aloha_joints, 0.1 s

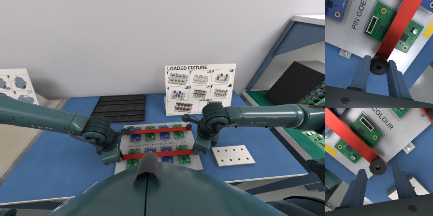R joints 71 55 -90 136 -109 87 -156, 297 -179 87, 0 0 -100, 84 -54 0, 40. L joints 102 41 -128 132 -106 62 -166, 303 158 64, 1 0 -100, -98 -21 -1, 27. Torso joints 457. Base. Camera 109 -8 536, 70 -7 -72, -10 -99 0
[1.776, 0.715, -2.242, 2.310, -1.843, 1.073, -2.889, 0.25, 1.239, 0.964, -1.579, 2.373, -1.908, 1.512, -2.718, 0.37, 0.457, 0.000, 0.000, 0.000]

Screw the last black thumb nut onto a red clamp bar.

[1.775, 0.709, -2.243, 2.308, -1.843, 1.071, -2.902, 0.00, 1.239, 0.964, -1.579, 2.372, -1.908, 1.511, -2.719, 0.37, 0.457, 0.000, 0.000, 0.000]
